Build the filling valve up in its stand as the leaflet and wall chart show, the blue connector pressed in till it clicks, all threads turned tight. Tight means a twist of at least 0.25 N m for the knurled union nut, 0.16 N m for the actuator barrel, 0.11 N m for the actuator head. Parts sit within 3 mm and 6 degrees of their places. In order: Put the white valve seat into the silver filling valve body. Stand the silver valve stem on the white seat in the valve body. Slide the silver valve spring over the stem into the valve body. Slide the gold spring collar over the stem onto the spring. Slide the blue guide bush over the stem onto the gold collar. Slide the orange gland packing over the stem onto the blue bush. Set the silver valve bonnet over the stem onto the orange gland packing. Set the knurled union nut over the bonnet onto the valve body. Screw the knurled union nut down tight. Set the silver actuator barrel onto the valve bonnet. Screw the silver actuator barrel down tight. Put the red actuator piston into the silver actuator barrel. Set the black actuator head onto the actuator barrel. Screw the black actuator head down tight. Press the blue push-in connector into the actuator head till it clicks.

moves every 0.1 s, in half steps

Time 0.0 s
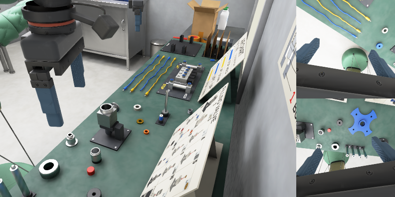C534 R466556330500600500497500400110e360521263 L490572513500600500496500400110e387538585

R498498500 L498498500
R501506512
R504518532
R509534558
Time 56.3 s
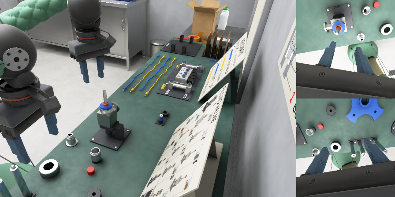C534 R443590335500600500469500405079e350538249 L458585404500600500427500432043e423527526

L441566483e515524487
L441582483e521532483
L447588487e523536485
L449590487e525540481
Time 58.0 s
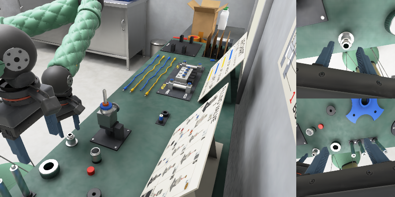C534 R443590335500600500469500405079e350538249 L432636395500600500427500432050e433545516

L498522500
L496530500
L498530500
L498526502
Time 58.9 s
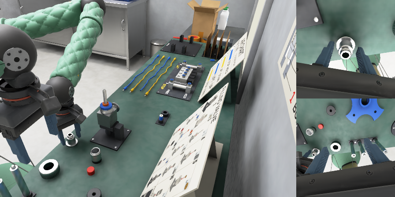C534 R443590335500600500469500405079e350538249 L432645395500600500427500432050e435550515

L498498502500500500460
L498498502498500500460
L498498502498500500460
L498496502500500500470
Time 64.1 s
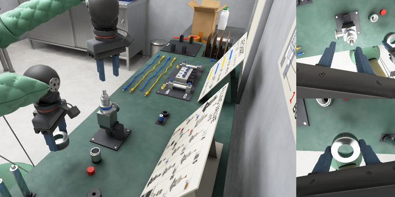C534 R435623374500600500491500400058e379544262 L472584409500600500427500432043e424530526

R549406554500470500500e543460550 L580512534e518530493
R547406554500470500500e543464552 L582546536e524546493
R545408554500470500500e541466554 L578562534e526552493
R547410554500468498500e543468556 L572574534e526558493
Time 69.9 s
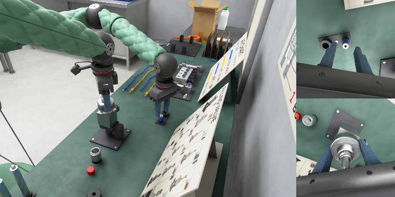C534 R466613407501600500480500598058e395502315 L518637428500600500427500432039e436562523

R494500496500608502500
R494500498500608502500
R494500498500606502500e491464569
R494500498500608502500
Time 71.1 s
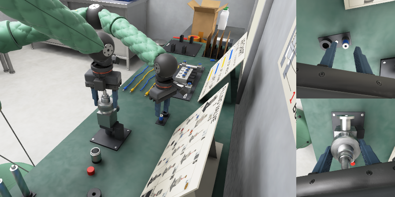C534 R466613406501600500599499484058e386484338 L518637428500600500427500432039e436562523

hold
R496500500500500500510
hold
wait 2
R498498500500492500500
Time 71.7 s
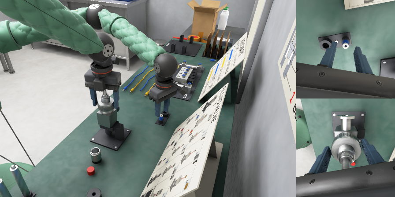C534 R465613406500600500599500484068e386484338 L518637428500600500427500432039e436562523

R498496500500454500500
R498496498500414500500
R500498496500394500500
R498498498500388500500e556588411
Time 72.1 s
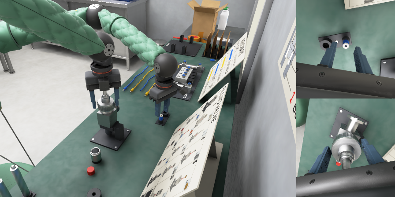C534 R465613407500600500597500525068e390491327 L518637428500600500427500432039e436562523

R498498500500388500500e557600409
R498498498500390500500
R498496500500390500500
R498496502500392500500e532564464
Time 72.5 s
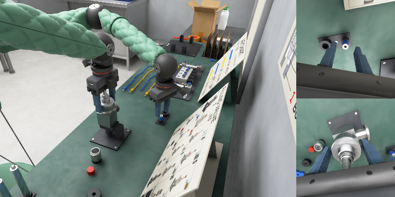C534 R466613406500600500547500588068e398507311 L518637428500600500427500432039e436562523

R498498502500390500500
R498498500500390500500e531560474
R498498500500386500500
R498496500500388500500e527556481
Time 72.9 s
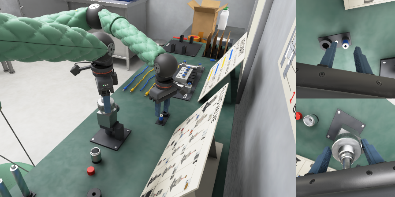C534 R466613406500600500459500591068e402518304 L518637428500600500427500432039e436562523

R496498500500388500500
R496496502500390500500e523552485
R498498502500390500500
R498496502500388500500e524548491
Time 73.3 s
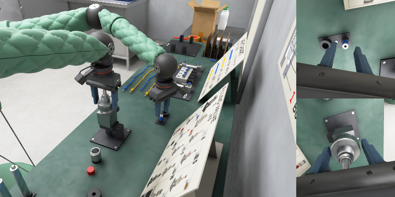C534 R465613406500600500405500532068e405527299 L518637428500600500427500432039e436562523

R498498500500388500500
R498496500500388500500e520544493
R498498500500388500500
R498496502500390500500e518542495
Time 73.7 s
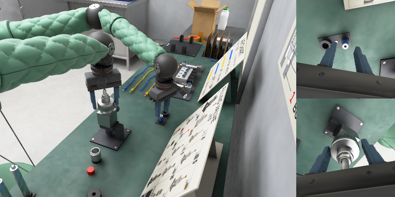C534 R465613406500600500412500453068e407535296 L518637428500600500427500432039e436562523

R498498502500388500500
R498496502500396498500e518538501
R498498500500436500500
R498496502500474500500
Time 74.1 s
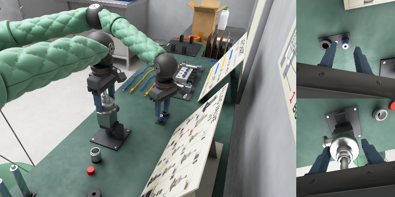C534 R466613406500600500462500408068e408541294 L518637428500600500427500432039e436562523

R498498502
R498498502500500500460
R496498502498502500460
R496498500498502500460
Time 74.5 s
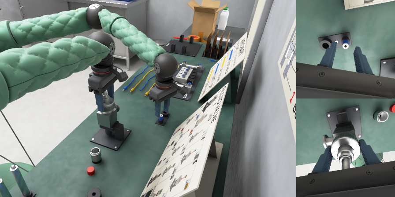C534 R466613407500600500464500407059e409541294 L518637428500600500427500432039e436562524

R496496498500500500490
R496496498500508500490
R496496498500546500490
R496498498500586500500e501482514
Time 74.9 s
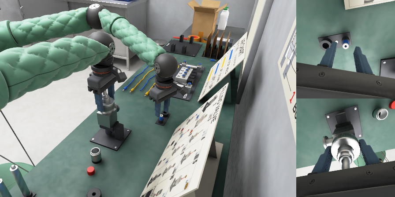C534 R466613407500600500452500412059e409540295 L518637428500600500427500432039e436562524

R496498498500608500500
R496498498500614500500e499474516
R496498498500612500500
R496498498500614500500e497472518
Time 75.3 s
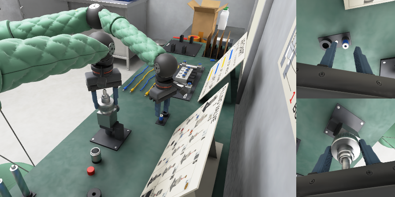C534 R466613407500600500407500462059e407533297 L518637428500600500427500432039e436562523

R496498498500614500500
R496498498500610500500e497470522
R496498498500612500500
R496498498500612500500e497468526
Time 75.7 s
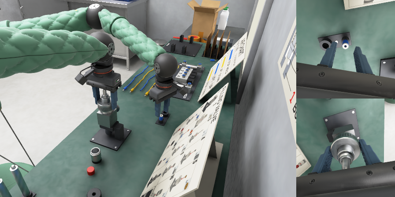C534 R466613407501600500409500542059e404525300 L518637428500600500427500432039e436562523

R496498498500614502500
R496498498500614502500e496464532
R496498498500612502500
R496496498500612502500
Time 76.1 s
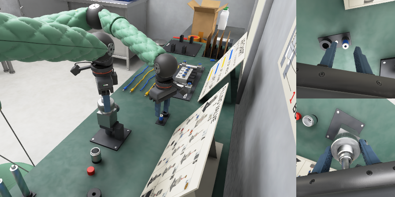C534 R466613407501600500479500598059e401515305 L518637428500600500427500432039e436562523

R496496498500612502500e494462538
R496496498500612500500
R496496498500612500500
R496496498500614500500e491458551
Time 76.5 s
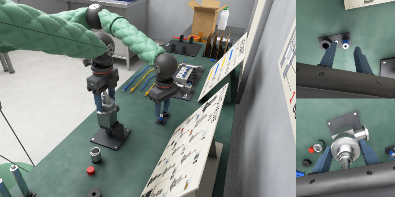C534 R466613407500600500556500583059e397505313 L518637428500600500427500432039e436562523

R496496496500614500500
R496496498500614500500
R496496496500614500500
R496496496498612500500e488456575
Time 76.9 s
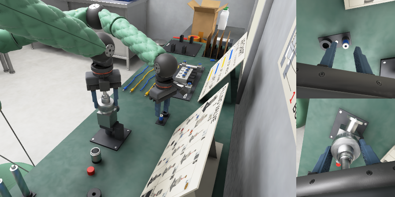C534 R466613407500600501599499515059e392494323 L518637428500600500427500432039e436562523

R496496496498612500500
R496496496498604500500
R496496496498568500500
hold
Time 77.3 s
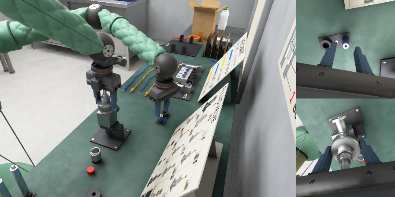C534 R466613407501600500586500449059e386485337 L518637428500600500427500432039e436562523

R496496496500506500500
hold
R496496496500500500510
R496496496500500500509
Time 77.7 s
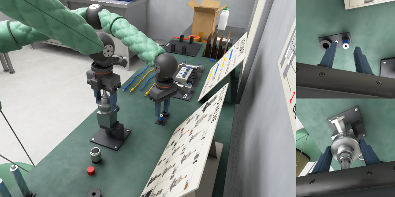C534 R466613407501600500585500447060e386484338 L518637428500600500427500432039e436562523

hold
hold
R498498500500494500500
R498498500500456500500
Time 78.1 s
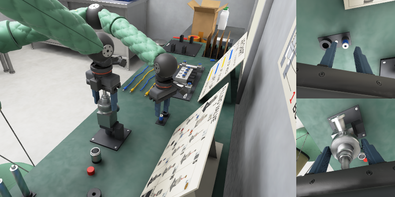C534 R465613406500600500587500451068e386485337 L518637428500600500427500432039e436562523

R498498500500414500500
R500498498500392500500
R498498498500390500500e556588415
R498498500500390500500e556598411
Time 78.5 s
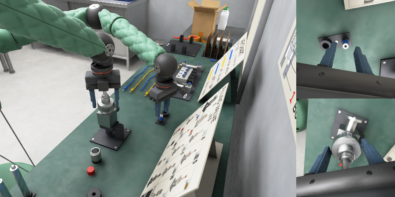C534 R465613406500600500596500527068e393495322 L518637428500600500427500432039e436562523

R498498498500388500500
R498496500500390498500
R496496502500388498500
R496498502500390500500
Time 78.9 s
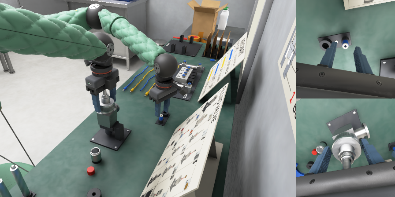C534 R465613406501600500546500589068e399510309 L518637428500600500427500432039e436562523

R498498500500390500500e531560474
R500498500500390500500
R498498500500388500500
R498498502500388500500e527554485
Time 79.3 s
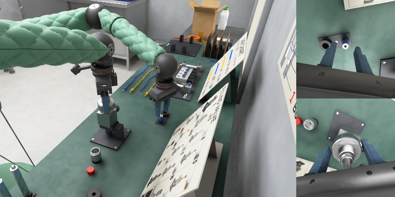C534 R465613406500600500467500595068e403521302 L518637428500600500427500432039e436562523

R498498502500390500500
R498496502500390498500
R496498500500388500500e521550489
R498498500500390500500
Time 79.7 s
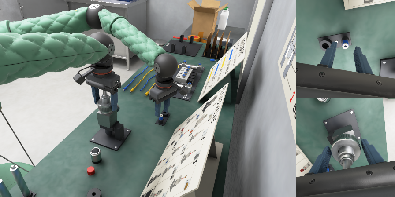C534 R465613406500600500409500541068e405529298 L518637428500600500427500432039e436562523

R498496502500390500500e520544495
R498498502500390500500
R498496502500390500500e520542497
R498498502500392500500
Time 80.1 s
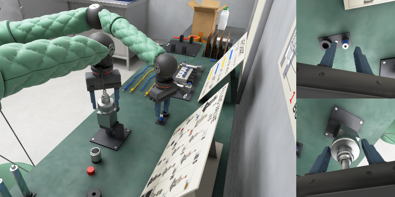C534 R466613406500600500408500461068e408537295 L518637428500600500427500432039e436562523

R498498500500390498500e518540499
R498500500500390498500
R498496502500396500500e516536501
R496498502498436500500
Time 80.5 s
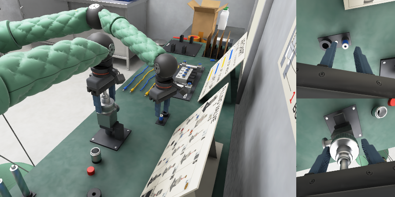C534 R466613406500600500459501409068e409543293 L518637428500600500427500432039e436562523

hold
R498498502500496500500
R498496502500500500460
R498496500500500500460
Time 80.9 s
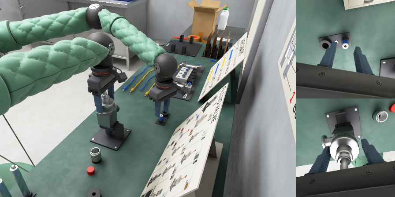C534 R465613406501600500463500407063e409544293 L518637428500600500427500432039e436562523

R498498500500500500460
R496498496500502500460
R498498498500508500490
R498498498500546500490
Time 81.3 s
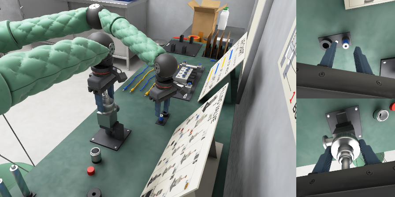C534 R466613407501600500459500409058e410544294 L518637428500600500427500432039e436562524

R498498498500586500490e503486512
R496498496500610500500
R496498496500612500500e499478514
R496498496500614500500
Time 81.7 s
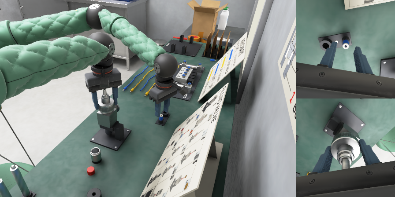C534 R466613407501600500407501463058e408538295 L518637428500600500427500432039e436562523

R496498496500612500500e499474518
R496498496500614500500
R496498496500614500500e499472520
R496498496500612500500
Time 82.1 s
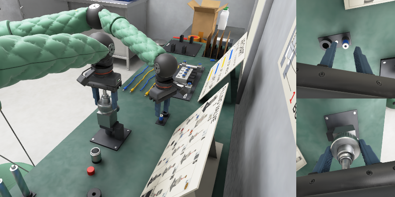C534 R466613407501600500406500533058e406531297 L518637428500600500427500432039e436562523

R496498496500614500500e497468524
R496498496500614502500
R496498496500614502500e497468528
R496498496500614502500
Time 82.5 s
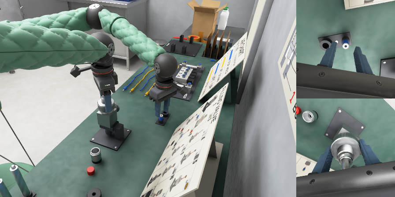C534 R466614407501600500469500595058e403523301 L518637428500600500427500432039e436562523

R496498498500614502500e496464532
R496498498500614500500
R496498498500612500500
R496498496500614500500e494464536
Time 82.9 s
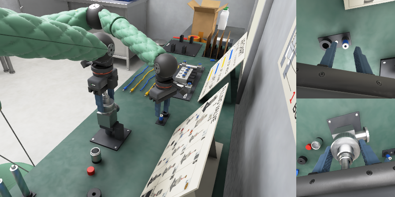C534 R466614407500600500548500588058e400513307 L518637428500600500427500432039e436562523

R496498496500614500500
R496498498500614500500e492458546
R496498498500612500500
R496498498500614500500
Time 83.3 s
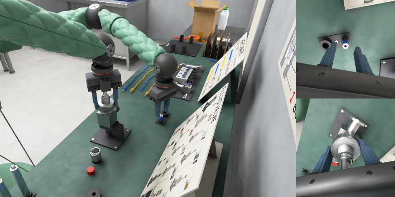C534 R466614407500600501597500524058e396503315 L518637428500600500427500432039e436562523

R496498498500612500500e489456563
R496498498500612500500
R496498498498604500500
R496498496498570500500
